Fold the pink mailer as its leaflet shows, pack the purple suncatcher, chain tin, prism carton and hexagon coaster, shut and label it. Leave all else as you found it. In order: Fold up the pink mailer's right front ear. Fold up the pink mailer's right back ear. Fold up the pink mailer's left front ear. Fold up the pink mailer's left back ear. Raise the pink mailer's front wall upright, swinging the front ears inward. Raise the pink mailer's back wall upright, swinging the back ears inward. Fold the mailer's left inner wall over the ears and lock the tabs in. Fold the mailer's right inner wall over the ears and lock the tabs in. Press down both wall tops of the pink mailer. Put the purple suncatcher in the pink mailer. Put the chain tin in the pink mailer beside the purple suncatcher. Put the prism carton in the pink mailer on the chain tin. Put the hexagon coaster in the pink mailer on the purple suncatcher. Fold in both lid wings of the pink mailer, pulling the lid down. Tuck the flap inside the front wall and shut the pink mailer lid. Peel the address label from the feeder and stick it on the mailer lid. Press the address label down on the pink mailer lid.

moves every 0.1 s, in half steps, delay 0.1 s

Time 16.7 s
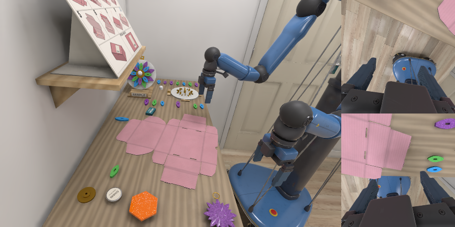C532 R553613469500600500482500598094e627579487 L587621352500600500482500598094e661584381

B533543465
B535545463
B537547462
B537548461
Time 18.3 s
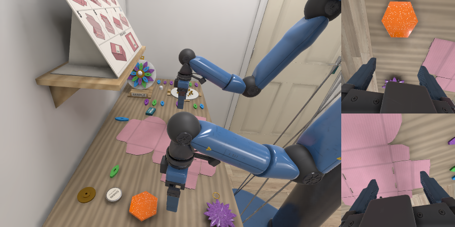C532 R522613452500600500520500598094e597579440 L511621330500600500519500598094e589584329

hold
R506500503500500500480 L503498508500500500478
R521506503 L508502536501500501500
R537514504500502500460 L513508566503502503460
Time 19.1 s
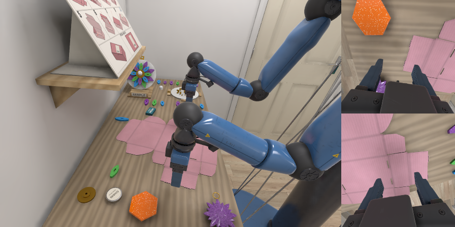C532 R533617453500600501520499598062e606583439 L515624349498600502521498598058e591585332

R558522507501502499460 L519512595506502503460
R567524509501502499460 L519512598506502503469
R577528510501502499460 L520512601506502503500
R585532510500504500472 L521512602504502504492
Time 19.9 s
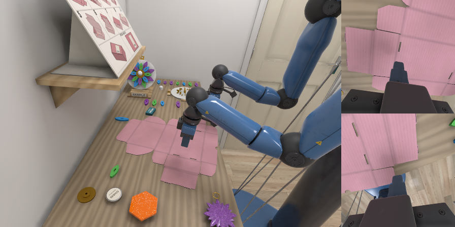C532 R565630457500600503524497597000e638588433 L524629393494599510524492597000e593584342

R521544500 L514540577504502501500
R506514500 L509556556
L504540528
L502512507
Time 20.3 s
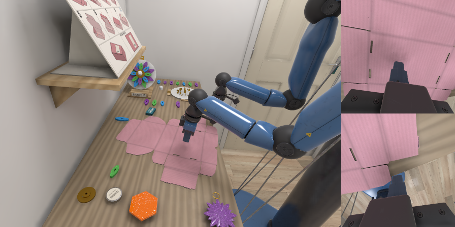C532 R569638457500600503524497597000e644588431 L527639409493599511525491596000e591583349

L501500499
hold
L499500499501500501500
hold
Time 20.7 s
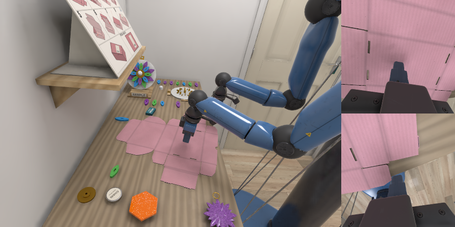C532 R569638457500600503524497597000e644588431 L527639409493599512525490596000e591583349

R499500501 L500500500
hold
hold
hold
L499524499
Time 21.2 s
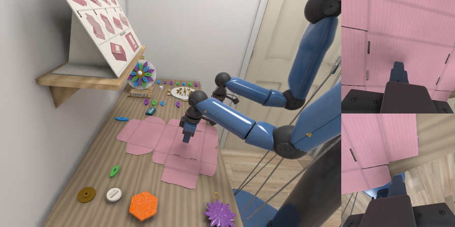C532 R569638457500600503524497597000e644588431 L527639409492599512525490596000e591583348

R499504499 L497548497500502500500
R497528497501502499500 L501550496
R497552495 L504538496
R498546496500502500500 L504526496
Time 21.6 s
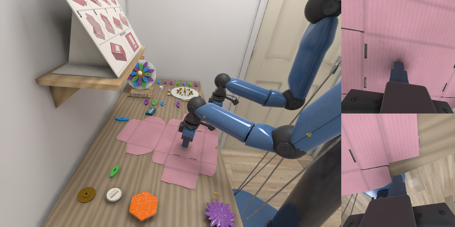C532 R569642457501600504525496597000e644587431 L527646408492599513526490596000e591583348

R497528497
R496512496 L504528496
R494504492
R492504488
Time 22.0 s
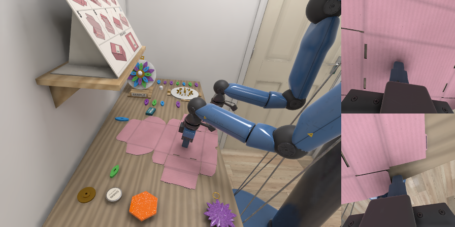C532 R569647456501600504525496597000e644587431 L527646408492599513526489596000e591583348

R492504482
R494500486
R494496492497500500500 L504526496500500497500
R493494493487500502500
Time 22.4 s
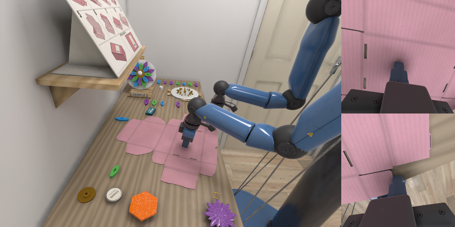C532 R568647454501600504525496597000e644588431 L527646408492599513526490596000e591583348

R493490493476500506500
R492486490471500509500
R492482490468500509500
R492478488465500509500
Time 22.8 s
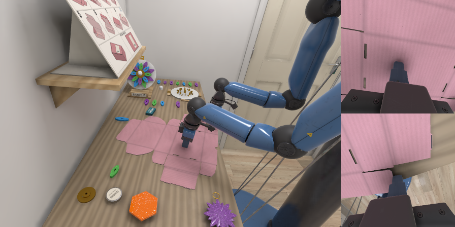C532 R568645454498600491525509596000e644588431 L527646408492599513526489596000e591583348

R491476484468500509500
R487474472472498507500
R485472460479498505500
R482478449489500503500
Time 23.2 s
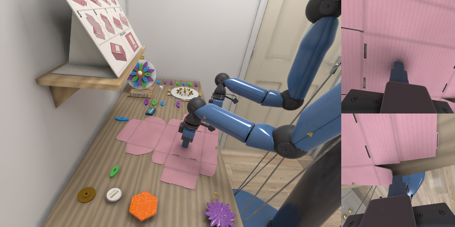C532 R568639451492595470524531592000e641588430 L527646408492599513526490596000e591583348

R483484447497500500500
R484490448507500498500
R484496448515500495500
R484508448518500495500
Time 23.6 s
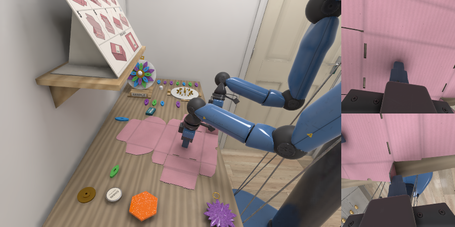C532 R564635440492594468523533591000e643588431 L527646408493599513526489596000e591583348

R483520453520500496500
R488528462521500495500
R490532472518500495500
R493534481514500496500
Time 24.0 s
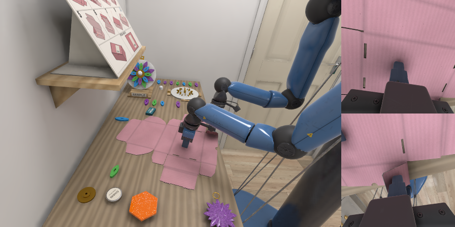C532 R562640429496599485525515596000e643588433 L527646408493599513526489596000e591583348

R495532488511500497500
R494520495
R492504500
R468488509500500500500
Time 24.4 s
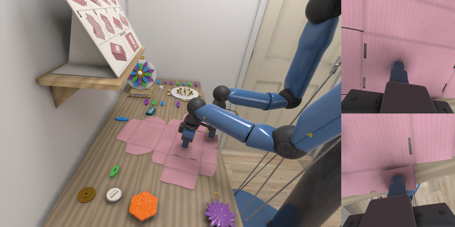C532 R561645426498600492525508597000e642588434 L527646408493599513526489596000e591583348

R441478517501500499500
R429474531504500498500
R429476544504500498500
R433480563507500498500
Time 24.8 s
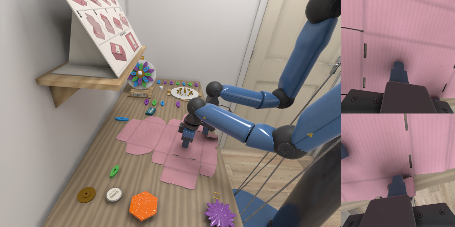C532 R551641430498600494525507597000e632588434 L527646408493599513526489596000e591583348

R439486580507500498500
R442492585507500498500
R439496585507500498500
R435500581507500498500
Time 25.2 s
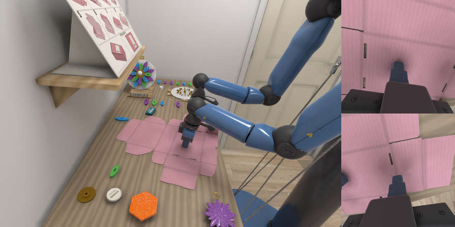C532 R538637446500600498525502597000e617586436 L527646408493599513526489596000e591583348

R434502580507500498500
R432504579506500500500
R436506571
R460504545503500500500
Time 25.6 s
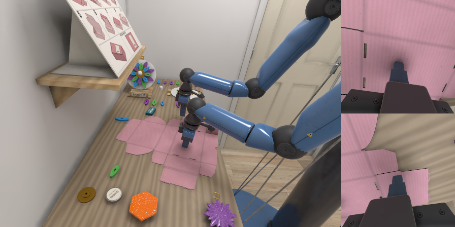C532 R524637464501600502525497597000e601581443 L527646408493599513526489596000e591583348

R484502515
hold
hold
hold
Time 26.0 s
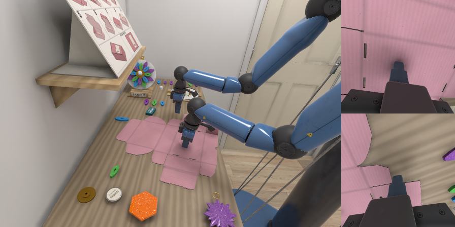C532 R519637469501600504525496597000e595578445 L527646408493599513526489596000e591583348

hold
R496504502
R496506502
hold
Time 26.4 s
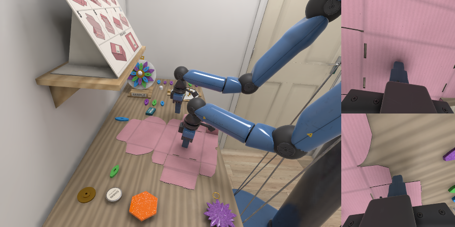C532 R519638469501600504525496597000e595578445 L527646408493599513526489596000e591583348

hold
hold
R497532500500502500500
R497556497
R498550496
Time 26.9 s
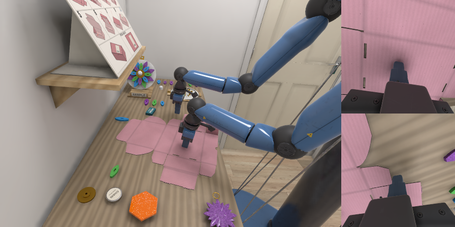C532 R519640469501600504526496597000e595578445 L527646408493599513526489596000e591583348

R497528497
R496512496
R495506493
R494508486
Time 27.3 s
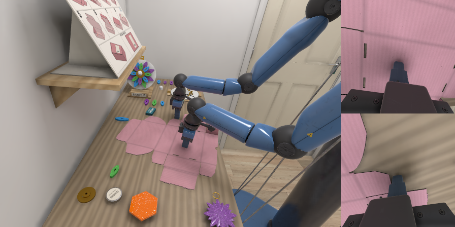C532 R519647468501600504526496597000e594577445 L527646408492599513526489596000e591583348

R492506482
R492504485497500500500
R495500493
R495496493486500504500
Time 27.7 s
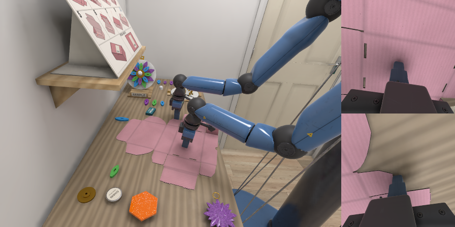C532 R519647467501600504526496597000e594577444 L527646408492599513526489596000e591583348

R495492493476500506500
R495488490469500507500
R494486489468500509500
R494482486466500507500
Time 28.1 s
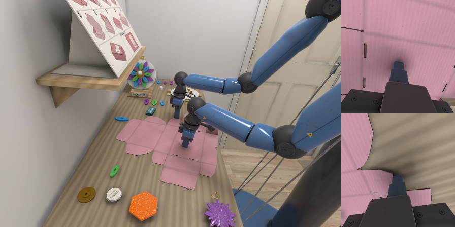C532 R519645466497600490526510596000e595577447 L527646408492599513526490596000e591583348

R493478481466500507500
R490474469472498507500
R486474458479498505500
R486480447
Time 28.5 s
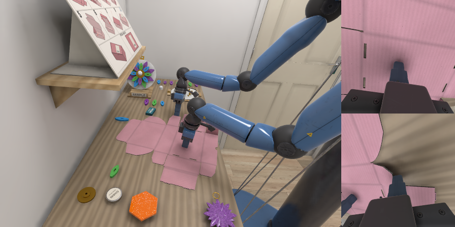C532 R518639464491595469525532592000e595577451 L527646408492599513526490596000e591583348

R484486446499500499500 L504526498
R483490447508500497500
R483498447514500496500
R484510448518500495500
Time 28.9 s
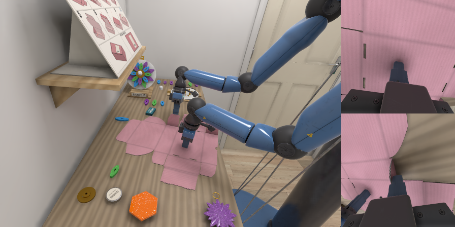C532 R515636452492594468524533591000e595578447 L527646408493599513526489596000e591583348

R486522453521500495500
R487530461521500495500
R489536471518500495500
R490536481514500496500
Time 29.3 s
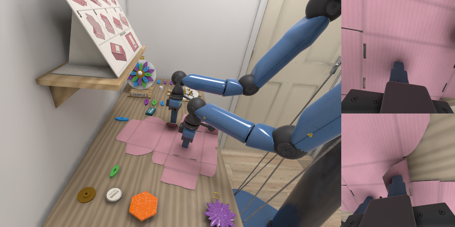C532 R512640441496599485525516595000e593577439 L527646408493599513526489596000e591583348

R494532489511500497500
R496520496
R501506499
R524492494501500501500
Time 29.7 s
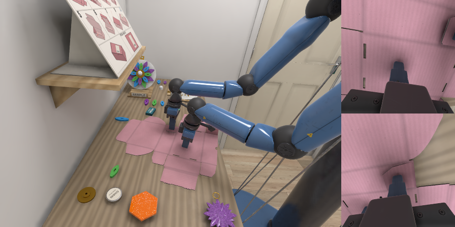C532 R511645439498600491526509596000e591576437 L527646408493599513526489596000e591583348

R547482486
R557478479497500503500
R555482472490500508500 L504524498
R543490461482498511500 L501510501
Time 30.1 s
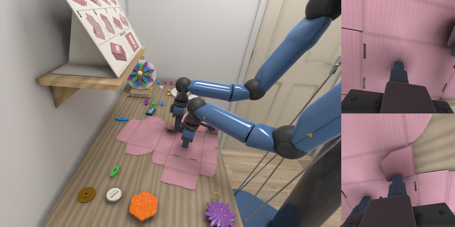C532 R520641436496600492526509596000e602582436 L527646408493599513526489596000e591583348

R529496453475498513500 L500492500
R520502451473498516500 L505466483499500499500
R520506454473498516500 L515448457494500497500
R517522467479498511500 L529458432491500498500
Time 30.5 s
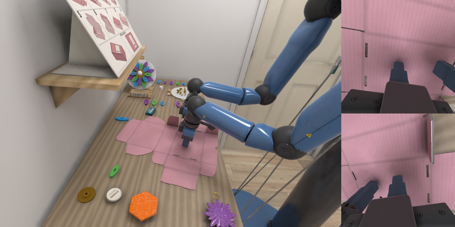C532 R528641425485595473522530593000e618586435 L527641405494599512526490596000e593584346

R512540481489500506500 L538478416490500496500
R508546491 L540492410488500495500
R507540495 L537496407487500494500
R508536497 L535500407488500495500
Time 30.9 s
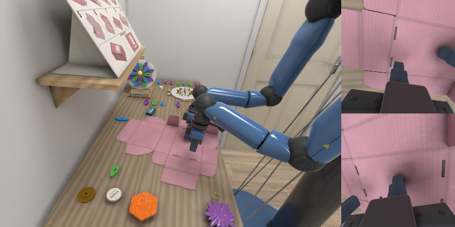C532 R530646421480592466520538590000e620587435 L534636390496600505526496596000e600586339

L533506409491500495500
L530510409493500496500
L527510416493500496500
L514508448
